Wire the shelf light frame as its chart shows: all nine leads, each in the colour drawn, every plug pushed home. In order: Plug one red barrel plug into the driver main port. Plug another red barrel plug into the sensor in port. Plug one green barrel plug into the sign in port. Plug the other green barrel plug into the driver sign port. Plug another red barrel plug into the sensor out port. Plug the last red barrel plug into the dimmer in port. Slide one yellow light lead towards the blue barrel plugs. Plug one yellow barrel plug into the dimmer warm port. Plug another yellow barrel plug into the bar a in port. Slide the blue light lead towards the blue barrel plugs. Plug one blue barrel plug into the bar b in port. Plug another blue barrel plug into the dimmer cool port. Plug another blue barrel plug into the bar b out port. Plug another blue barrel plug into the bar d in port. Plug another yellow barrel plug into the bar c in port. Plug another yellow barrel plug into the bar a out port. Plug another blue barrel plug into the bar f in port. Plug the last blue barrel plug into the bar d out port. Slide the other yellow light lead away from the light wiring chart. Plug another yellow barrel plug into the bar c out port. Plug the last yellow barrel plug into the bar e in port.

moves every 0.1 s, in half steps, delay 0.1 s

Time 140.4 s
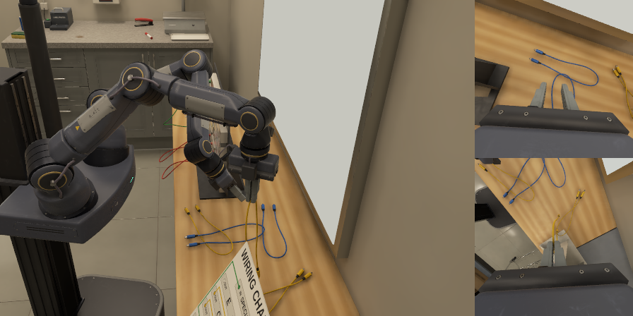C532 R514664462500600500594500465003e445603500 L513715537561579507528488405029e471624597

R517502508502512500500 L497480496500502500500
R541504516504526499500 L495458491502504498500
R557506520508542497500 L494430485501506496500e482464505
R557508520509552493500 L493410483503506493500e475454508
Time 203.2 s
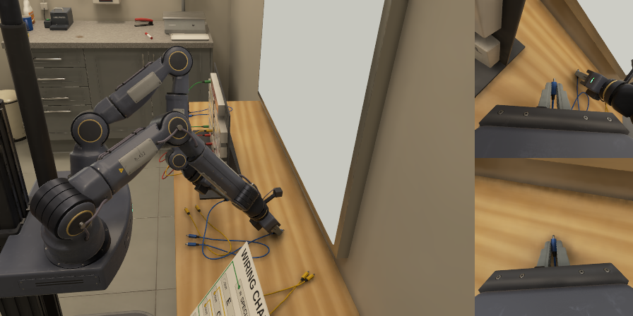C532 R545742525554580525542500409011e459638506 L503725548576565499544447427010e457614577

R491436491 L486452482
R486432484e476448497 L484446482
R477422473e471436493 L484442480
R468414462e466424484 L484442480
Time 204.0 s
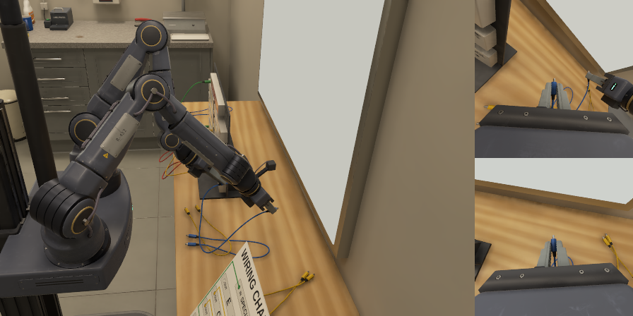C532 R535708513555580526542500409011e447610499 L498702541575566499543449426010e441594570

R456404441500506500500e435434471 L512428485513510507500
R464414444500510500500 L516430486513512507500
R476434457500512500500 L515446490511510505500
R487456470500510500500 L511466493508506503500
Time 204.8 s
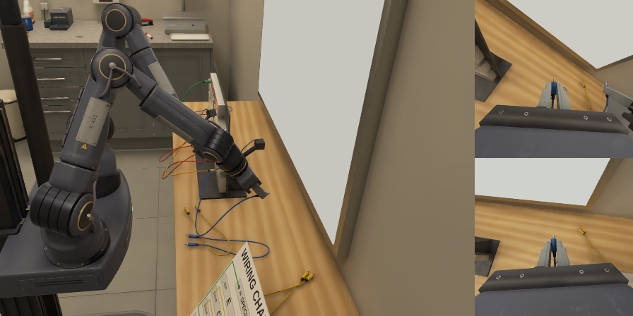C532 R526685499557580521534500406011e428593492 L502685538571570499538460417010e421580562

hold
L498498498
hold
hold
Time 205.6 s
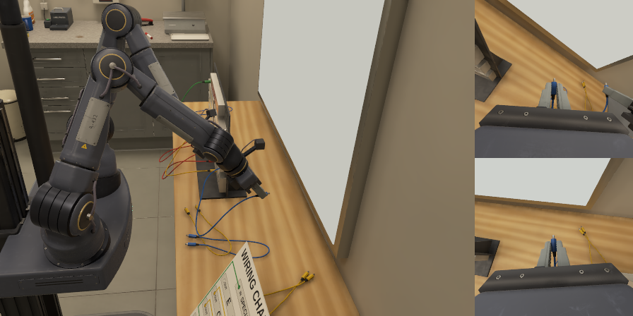C532 R526685499557579521534500406011e428593492 L502685538571570500538460417010e421580562

B492516500
L496498504500502500500 B487525501
B482533501
B478540500
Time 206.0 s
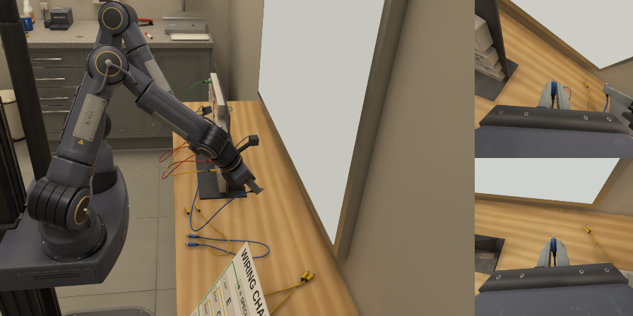C532 R521685506557580522535501406011e424592498 L497685545571570500538461416010e417580568

B476546500
B473551500
B470556500
B468560500
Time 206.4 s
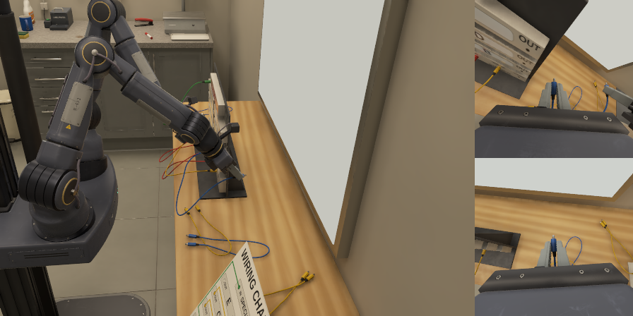C532 R507685525557580521535500406011e412593516 L484685564571570499538461416010e404580586

B467563501
B467562501
B468561500
B469559500
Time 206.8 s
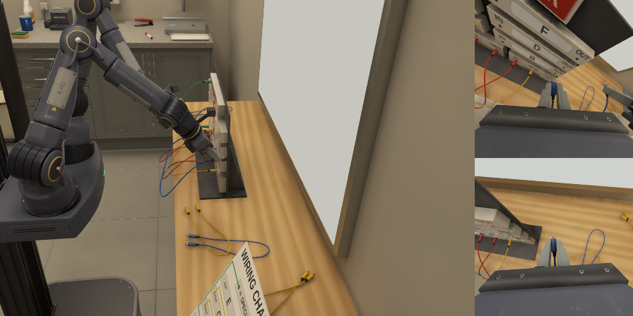C532 R490685550557579521535500406011e395593540 L467685589571570499538460416010e387580610

B471556500
B473552501
B476546501
B479540500
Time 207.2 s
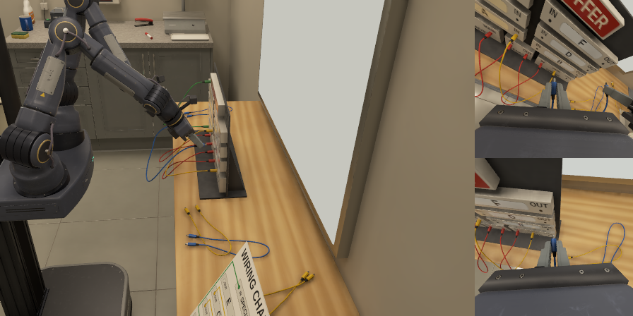C532 R475685572557579521535500406011e380593563 L452685611571570499538460416010e372580632

L498498496 B482533500
B486525500
B491516500
B496508500
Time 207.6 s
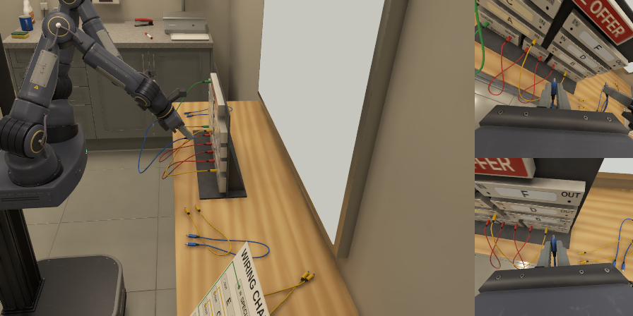C532 R467685584557579521535500406011e370593576 L443685623571570499538460416010e362580646

hold
hold
hold
hold
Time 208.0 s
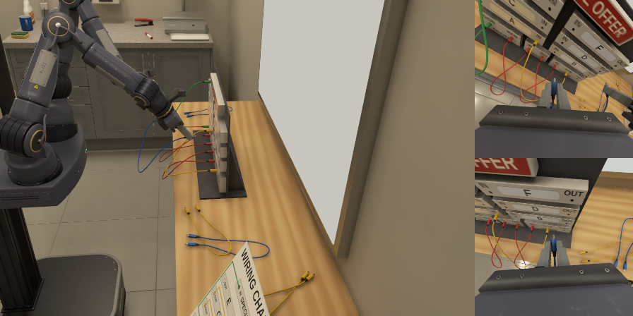C532 R466685585557580521535500406011e369593578 L443685624571570499538461416010e361580648

hold
R498498498
hold
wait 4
R498520496500504500500 L510510501506506503500
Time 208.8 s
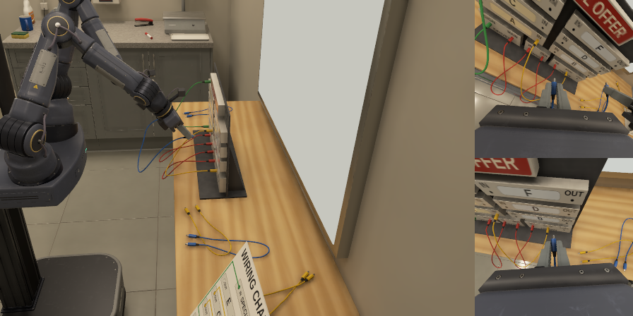C532 R466685585557579521535500406011e369593578 L443685624571570499538461416010e361580648

R501546492500508500500 L526526505515512506500
R505578489500512500500 L545546509525520509500
R504600484500518500500e557542516 L559560511533526510500
R502618482500520500500e548576556 L567568514537528510500
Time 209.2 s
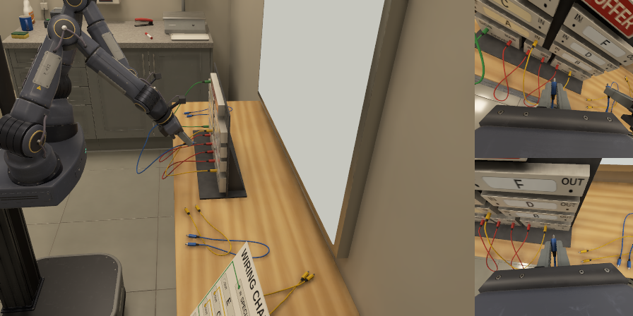C532 R467694584558579518530500405011e375595578 L448690625568573501532471410010e368582644

R504618482500520500500e533606582 L569568514535528508500
R515604488500518500500e530608572 L565558511528522505500
R525588493500514500500e535594544 L561548509518514502500
R541564497500508500500e545566513 L556534506510508501500
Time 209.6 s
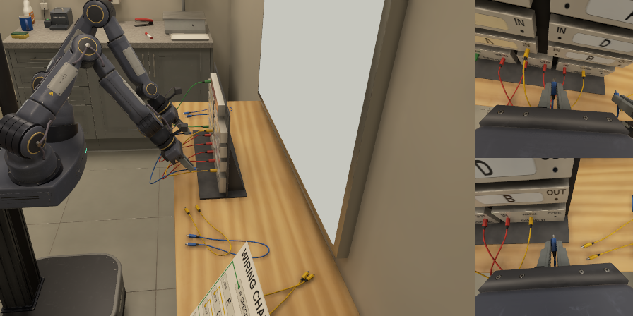C532 R469719581559580509516500401011e383615592 L463705628564577506515496401010e386592634

R550546502 L548528505
R546528503 L538518504
R532514502 L528510501
R524506503 L522502500
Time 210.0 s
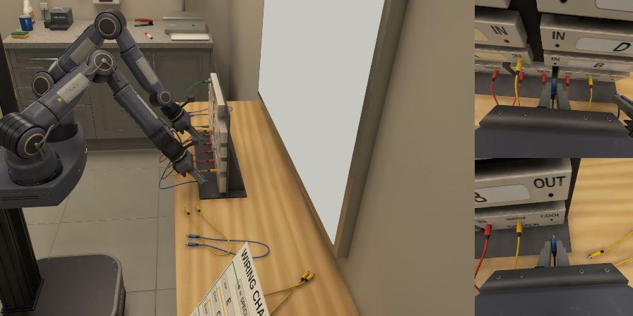C532 R479730581559580507512500401011e393625592 L474712630563577508511500401010e395600631

R522500502 L518500500
R514498502 L510498499
L502498498
hold
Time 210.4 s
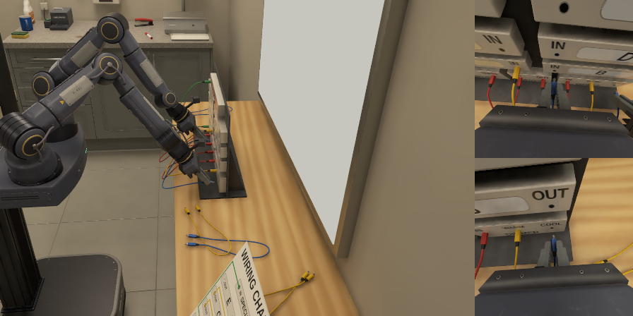C532 R484731582559580507512500401011e398625588 L478712630564577507511500401010e397602628

hold
hold
R498500498
L500498500
R506498501 L506498503
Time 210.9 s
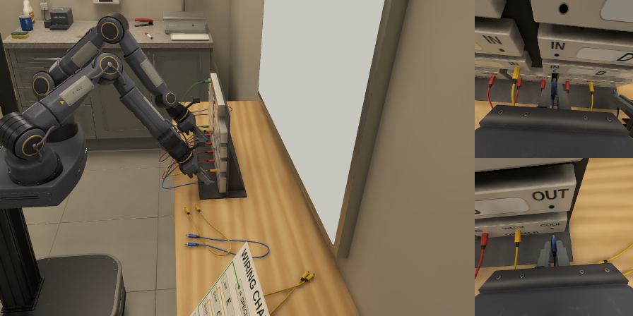C532 R484731582560580507512500401011e398625588 L478712630564577507511500401010e397602628

R512498503500498498500 L512496503
R516498502 L516496502
R514498502 L516498500
R514498502 L514498500
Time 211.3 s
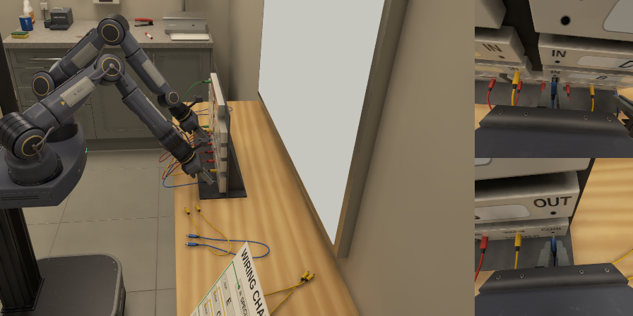C532 R487731582560580508513500401011e399626586 L481712631564577507511500401010e397603627

R510500501e519496478 L514496500
R508498499e516498482 L514496502
R508498499e512498485 L518494502
Re509502491 L522494502
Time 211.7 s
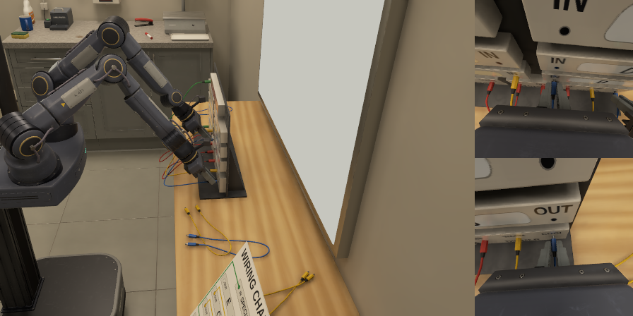C532 R488731583560580508513500401011e403624582 L483712631563578507511500401010e399604624

R508498501e507502493 L524492503
R510498501e512500487 L522494502
R514498502e519496474
R518500500500500500500e529492453 L510494501
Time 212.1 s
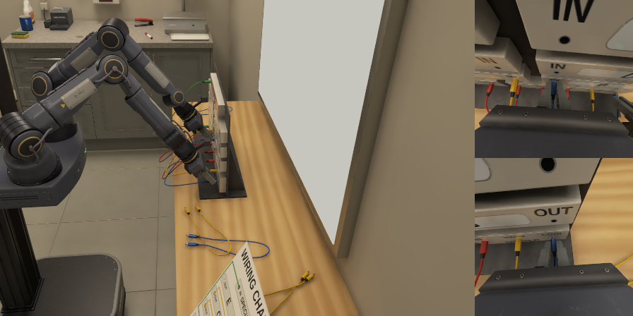C532 R488731583560580508513500401011e405623579 L485712631562578507511500401010e399606620

R520496500e535490442 L504494500
R522494502502500496500e525496461 L502494500
R518494502e507504491 L500496500
R518492502
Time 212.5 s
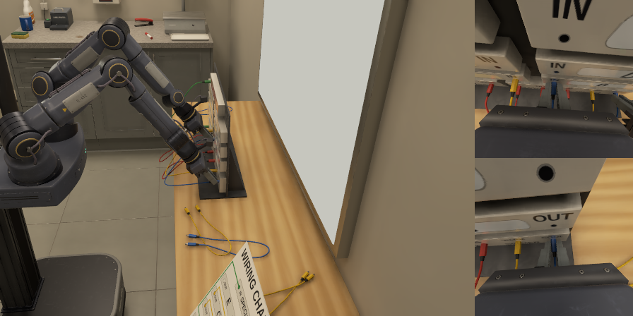C532 R490731583559581508513501401011e410620569 L485712631563577507512500401010e399605622

hold
hold
R512494499500500496500e507504493
R504498498500500498500e502504500 L500496500
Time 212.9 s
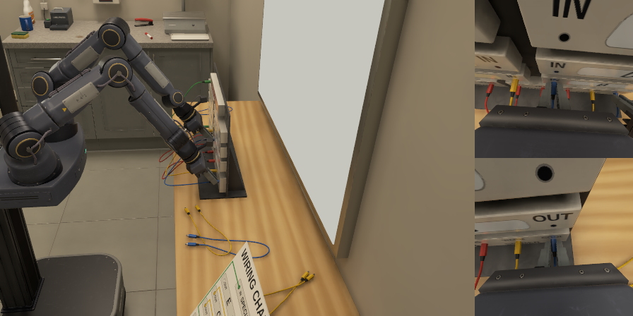C532 R490731583558581509513501401011e410621570 L485712631563577507511500401010e399605623

R498500498500500500500e486510531 L498498500
R494500497e474516553 L496498500
Re479516542
hold
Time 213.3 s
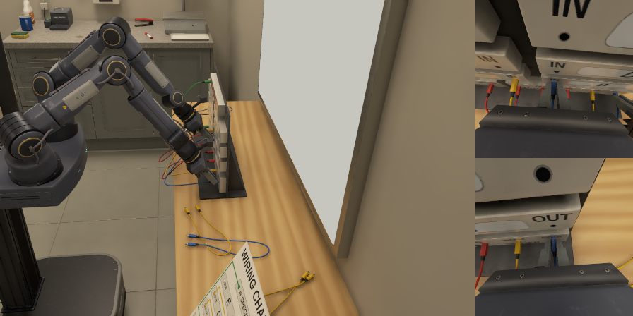C532 R490731583558581509514501401011e407622575 L485712631563577507511500401010e399605624

L496498500
hold
R494500497500500500519 L496498500500500500520
hold
hold
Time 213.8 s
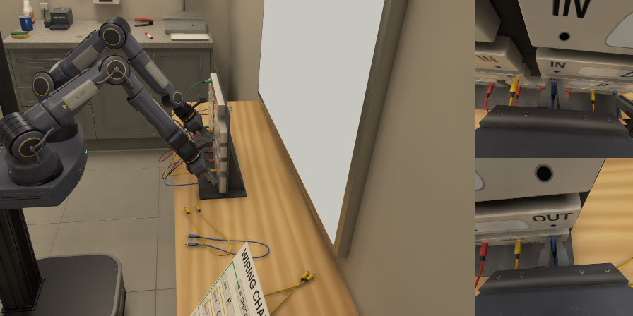C532 R490731583558581509514501401011e406623577 L485712631564577507511500401010e399605624

hold
hold
hold
R496498500 L496498498
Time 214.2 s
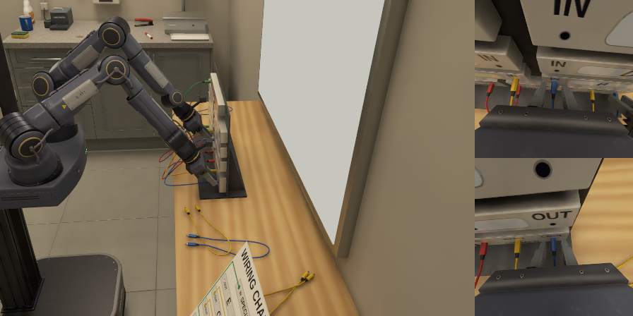C532 R489731583558581509514501401030e406623577 L484712631564577507511500401030e399605624

R484490498e496486496 L482490496
R468482496e481480510 L466480496
R458474493e465480528 L456470495
R453468493e454478531 L450464494
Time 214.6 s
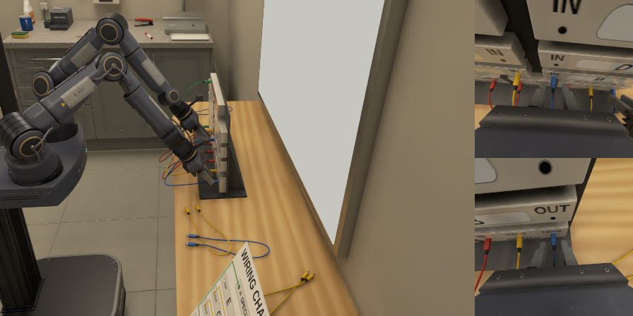C532 R485729582558581509514501401030e404620578 L480709631564577507512500401030e397602625

R443456492e445466528 L436452493
R430448494500498500500 L418440495
R430446514500482500500 L402440509
R441458538498466500500 L395454524
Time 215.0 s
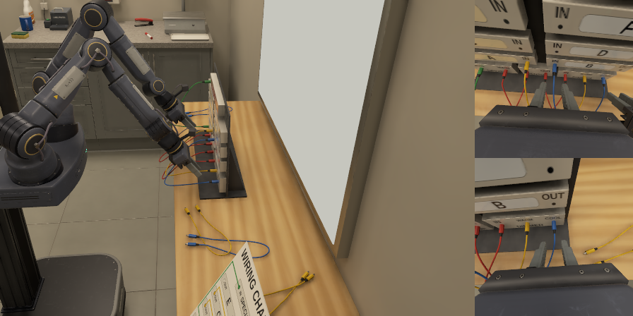C532 R473719581558581510516501401030e391613585 L465698630564577507511500401030e385591627

R462474552498456500500 L397464537
R480488556500456500500 L405472540
R491494543500464502500 L428480532
R493496527500476500500 L453488521
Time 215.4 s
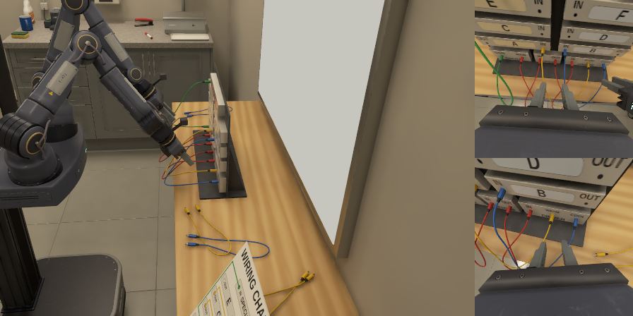C532 R466715592553581526544500410030e384608586 L444691637564577507511500401030e367581637

R497496512 L479494510
L492498503
hold
hold
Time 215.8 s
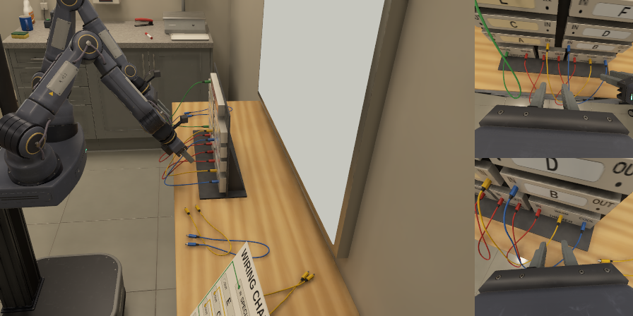C532 R465714595551581530551500414030e385607585 L440690639564577507511500401030e361579641

hold
hold
L498498498
hold
L498498498
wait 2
R498498498500498500500 B501498500
B504492500
